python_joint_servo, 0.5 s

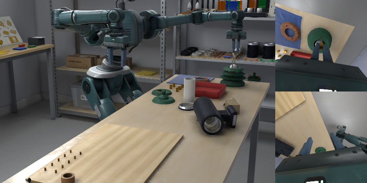R joints 131 67 -124 94 -75 94 103, 444 -408 988, 0 0 -100, -99 -17 0, 61. L joints 104 59 -100 68 96 -94 -60, 521 461 947, 0 0 -100, 93 38 0, 13. Torso joints 315. Base. Camera 1691 -1503 1311, -69 67 -27, 70 71 -1
right.servo_j([2.294, 1.163, -2.169, 1.640, -1.302, 1.635, 1.806])
right.gripper.move(0.061)
left.servo_j([1.817, 1.031, -1.748, 1.184, 1.675, -1.648, -1.041])
left.gripper.move(0.013)
torso.move(0.315)
base.move(0.000, 0.000, 0.000)

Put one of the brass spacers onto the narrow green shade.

left.servo_j([1.795, 1.038, -1.748, 1.192, 1.671, -1.626, -1.039])
left.gripper.move(0.000)
